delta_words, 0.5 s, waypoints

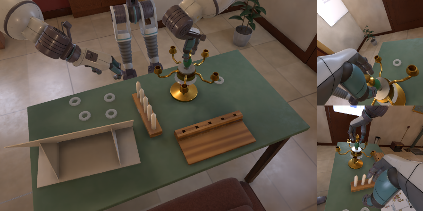R -211 677 703, 7 94 33, 98 0 -19, 53, tips 22 21 153, 34 94 155, 9 95 155. L 132 687 828, 0 100 0, -42 -1 -91, 38, tips 21 -29 153, 33 -87 154, 9 -87 154. Base. Camera 941, 0 79 62, 100 0 0

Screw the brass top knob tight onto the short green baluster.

R right 0 open 1t500499500m500501500 L right 0 ccw 32 close 1t500500500m500501500 B500500500
